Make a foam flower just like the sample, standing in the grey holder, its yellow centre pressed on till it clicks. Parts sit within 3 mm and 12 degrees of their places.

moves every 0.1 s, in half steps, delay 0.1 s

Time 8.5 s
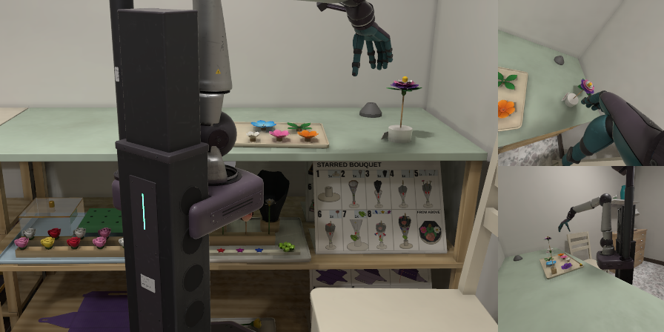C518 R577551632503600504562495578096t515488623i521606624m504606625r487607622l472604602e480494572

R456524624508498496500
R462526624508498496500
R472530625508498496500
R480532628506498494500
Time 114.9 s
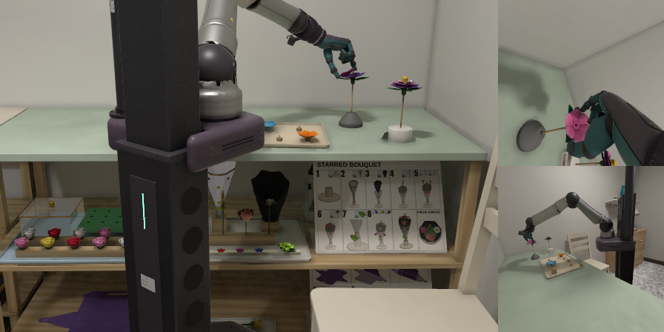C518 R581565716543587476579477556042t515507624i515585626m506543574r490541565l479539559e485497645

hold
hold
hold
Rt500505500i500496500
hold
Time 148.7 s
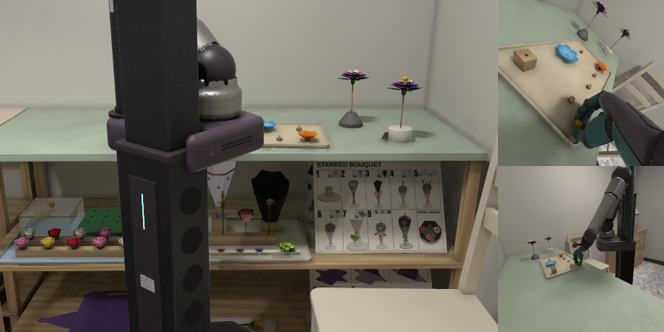C518 R471605653500600500599500517011t515534624i524560625m507560625r491541566l479539559e426479600

Rt500501500i500499500m500499500
Rt501508497i499498499m500497498r500500499l500500499
Rt501516495i499496498m499494497r500500497l500500497
Rt501513496
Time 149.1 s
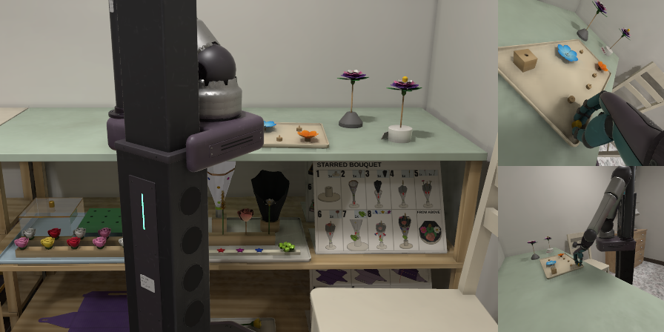C518 R471605653500600500599500517010t515534624i523559625m507559625r491541565l479539559e426479600

Rr499500497
Rt501510497i499495498r499500497l501501498
Rl501501498
Rr500500497l501501498
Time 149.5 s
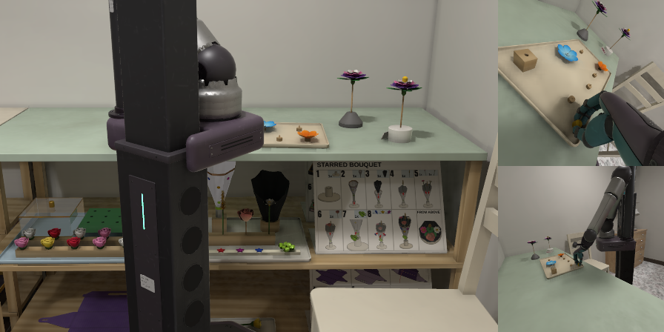C518 R471605653500600500599500517008t515536624i523559625m506558625r490541562l479540556e426479600

R500498500r500501497l500500498
hold
Rt500510497r500501497l500500498
R501490498
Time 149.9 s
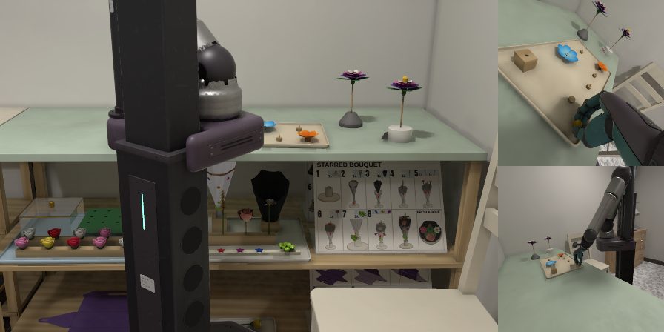C518 R471605653500600500599500517008t515536624i523559625m506558625r490541559l479540553e426479600

R501482498
R503472499r500501499l500501499
R504466499500498500500e532470485
R519450506500496500500e555458486
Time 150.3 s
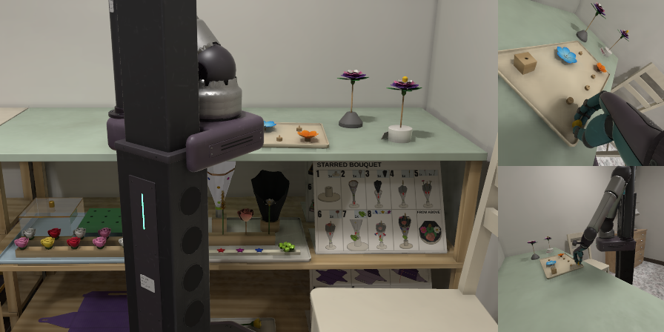C518 R471602653500600500599500517008t515535624i523559625m506558625r490542557l478541552e428478599

R537434516500494500500e580446486
R564422529500492500500e595442486
R584416540500488500500e595448486
R599420545501486498500e586458488
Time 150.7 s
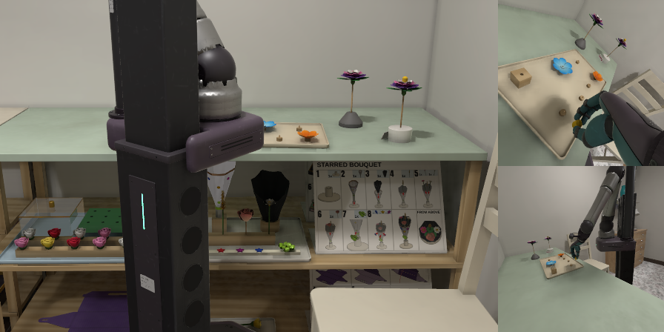C518 R477591656500600499598500521008t515535624i523559625m506558625r490542556l478541551e439470596

R606424549501484498500t501512496i499494498m500494497r500501499e576466491
R610430550503482499500t501514495i499493498m500493497e569474495
R614432551502480501500t501515495i499492498m500492497e563480499
R616436552500480500500e558484504
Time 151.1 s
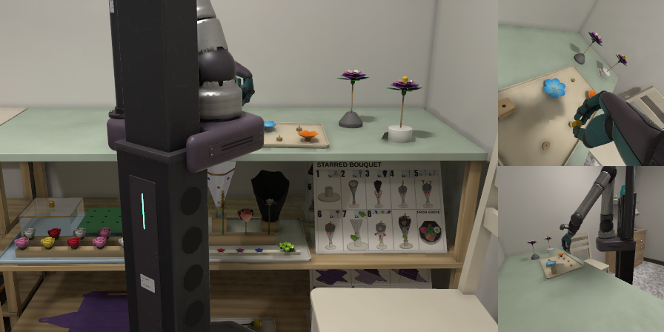C518 R494579664500600500595500530008t515536624i523559625m506558625r490543556l478541551e453463595

R617440553501478498500
R619442553501478498500
R619446553503478499500
R619446555502476501500
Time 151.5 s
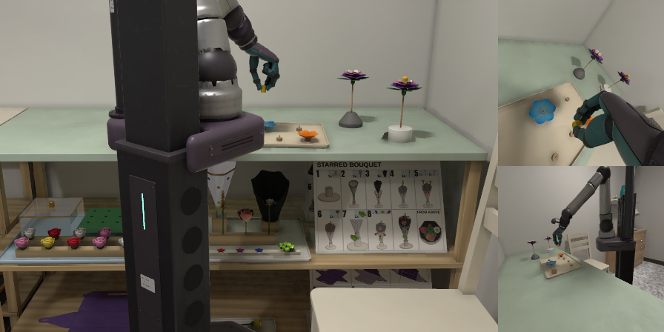C518 R514569673500600499591500541008t515536624i524558625m506558625r490543556l478541551e463461596

R619450555502476501500
R621450554501476498500
R623454555501476498500
R623456555501476498500
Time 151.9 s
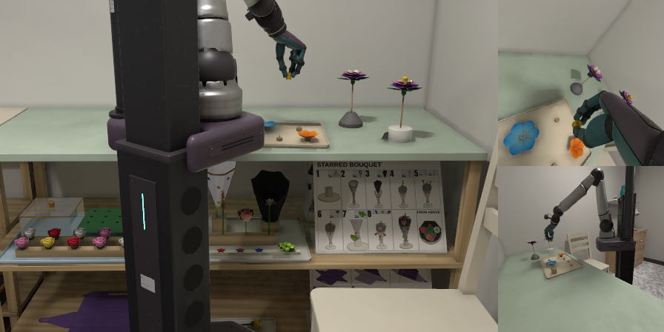C518 R533561683500600499585501553008t515536624i524558625m506558625r490543556l478541551e473461601

R623460555502476501500
R625464555502478501500
R625468555502478501500
R625472555503478499500
